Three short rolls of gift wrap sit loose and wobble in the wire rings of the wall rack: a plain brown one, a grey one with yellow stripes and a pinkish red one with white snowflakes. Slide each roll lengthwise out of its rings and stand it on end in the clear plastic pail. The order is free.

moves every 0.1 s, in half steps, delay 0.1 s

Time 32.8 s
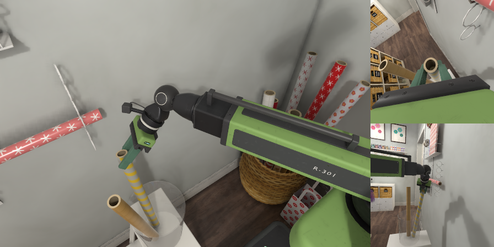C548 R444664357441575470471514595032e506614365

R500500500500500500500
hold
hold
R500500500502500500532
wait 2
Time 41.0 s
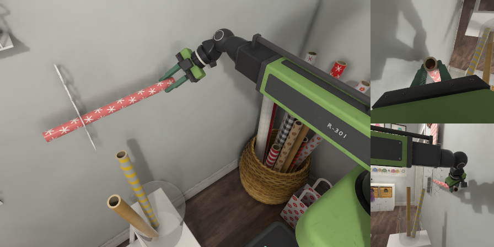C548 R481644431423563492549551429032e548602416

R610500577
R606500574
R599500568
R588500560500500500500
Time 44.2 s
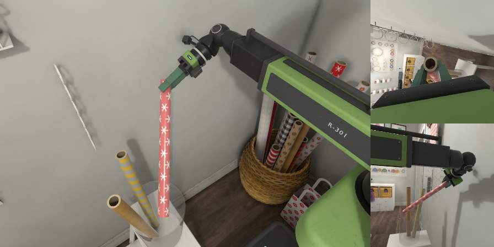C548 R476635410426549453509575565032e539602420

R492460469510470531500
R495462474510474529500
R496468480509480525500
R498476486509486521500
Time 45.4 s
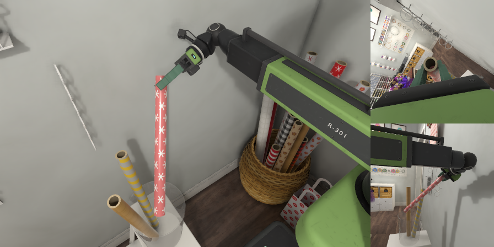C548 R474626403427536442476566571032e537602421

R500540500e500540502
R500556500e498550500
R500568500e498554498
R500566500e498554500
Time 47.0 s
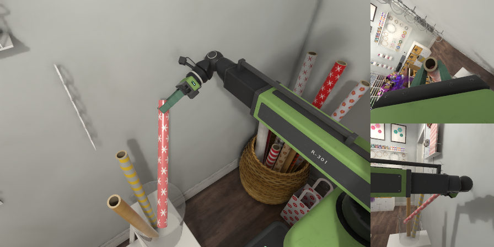C548 R474652400428537441472563573032e536627419

R502516419524480511500
R508514418526478515500
R511512422528476517500
R515512430529476519500
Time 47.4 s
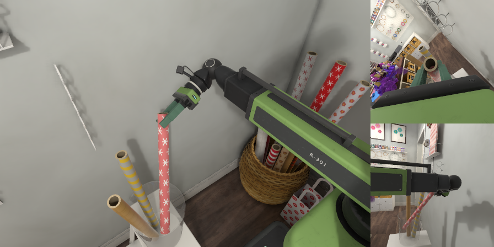C548 R475655386432541439458547578032e536627407

R518514433529474519500
R521516439529476519500
R519520441530478516500
R515524446530480514500
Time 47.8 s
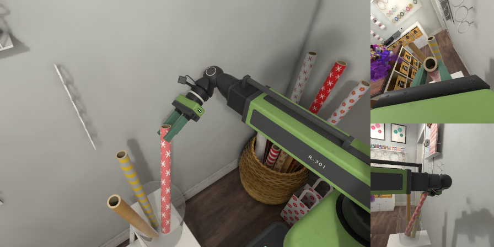C548 R478658374436546438443526578032e537627397

R512526450530482510500
R507528457525486507500
R504526465521490503500
R501520474514494500500
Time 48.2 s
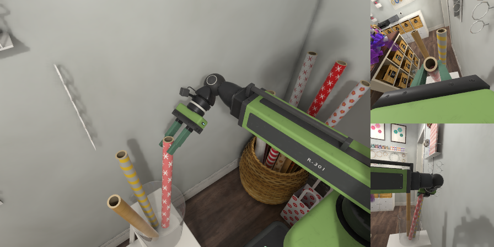C548 R480662366439553441435510575032e538627388

R500514484510496499500
R499508492
hold
hold
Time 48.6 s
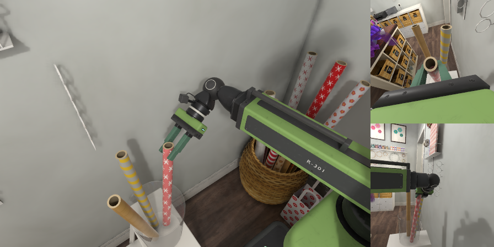C548 R480664364440556442434507575032e537627385

hold
R500502500502500500532
hold
hold
hold
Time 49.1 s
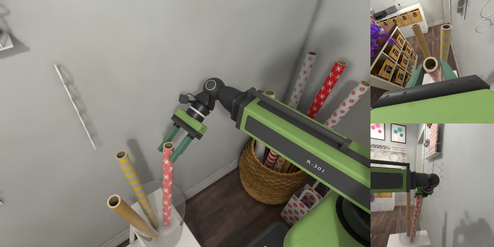C548 R480665364440556443434506575062e537627385

hold
hold
R507504507
R519512524505500495500
R530520549509504495500
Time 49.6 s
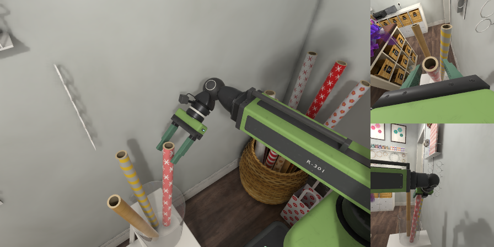C548 R480665364441556443434506575064e538627385

R536522576516510496500
R546518591514514500500
R560506593508512503500
R575494581499506504500
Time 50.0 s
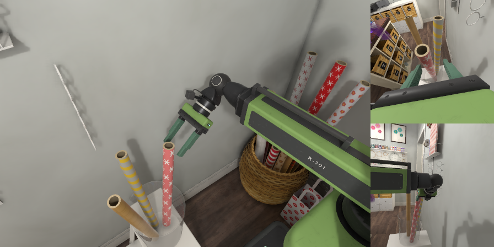C548 R487668377439562451438501579064e546627392

R586486562491496505500
R586482542488490501500
R574484527488488501500
R553486518490490499500
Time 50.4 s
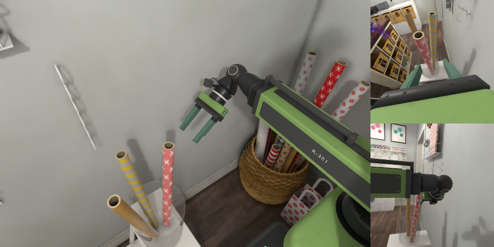C548 R502666388438558447437503577064e557627403

hold
hold
hold
hold
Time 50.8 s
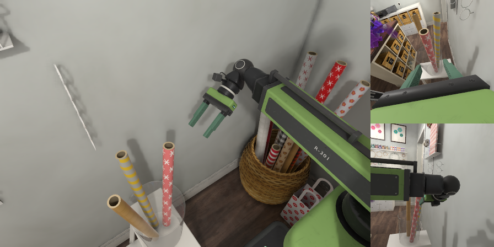C548 R507664390440556443434506575064e559627406

hold
hold
hold
hold
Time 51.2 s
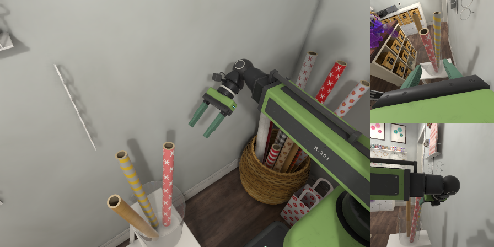C548 R507664390440556443434506575064e559627406

hold
hold
hold
hold
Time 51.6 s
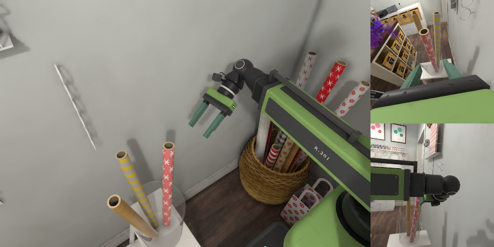C548 R507664390440556443434506575064e559627406

done
